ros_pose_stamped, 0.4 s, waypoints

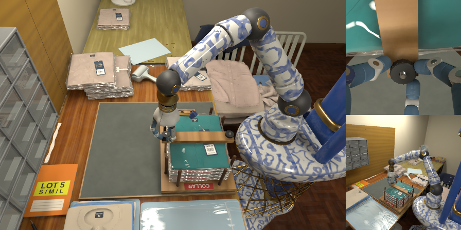R 539 30 162, 0 0 -100, 61 79 0, 31, tips 0 -25 147, 18 14 146, -9 20 144. Base. Camera 609 550 856, -12 -66 -74, -99 11 5
pose: {position: {x: 0.5386, y: 0.0304, z: 0.1624}, orientation: {x: -0.322, y: -0.947, z: 0.001, w: 0.000}}
gripper: {position: 0.0307}
thumb: {thumb_x: 0.0000, thumb_y: -0.0255, thumb_z: 0.1469}
index: {index_x: 0.0177, index_y: 0.0136, index_z: 0.1456}
middle: {middle_x: -0.0089, middle_y: 0.0204, middle_z: 0.1442}
base: {forward: 0.0000, left: 0.0000, turn_left: 0.000}

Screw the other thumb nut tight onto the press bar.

pose: {position: {x: 0.5371, y: 0.0297, z: 0.1606}, orientation: {x: 0.128, y: -0.992, z: 0.001, w: -0.001}}
gripper: {position: 0.0385}
thumb: {thumb_x: 0.0000, thumb_y: -0.0277, thumb_z: 0.1469}
index: {index_x: 0.0237, index_y: 0.0136, index_z: 0.1466}
middle: {middle_x: -0.0225, middle_y: 0.0151, middle_z: 0.1465}
base: {forward: 0.0002, left: 0.0006, turn_left: 0.000}
